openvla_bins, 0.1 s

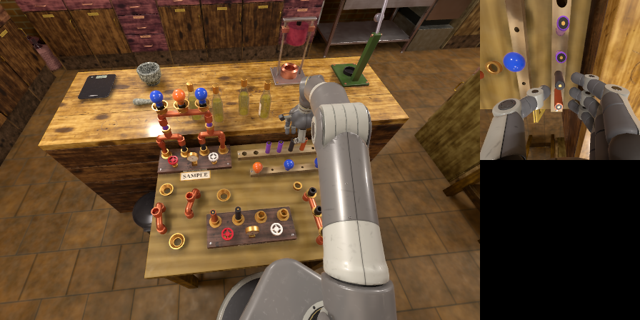R 261 -117 1029, -1 52 86, -10 -85 51, 35, tips 0 -30 176, 30 28 178, 0 28 178, -30 28 178. Base. Head 32 55. Camera 922, 0 -57 -82

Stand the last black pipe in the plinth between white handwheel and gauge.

128 129 130 128 128 128 59 128 128 128 128 128 128 128 128 128 128 128 128 128 128 128 128 128
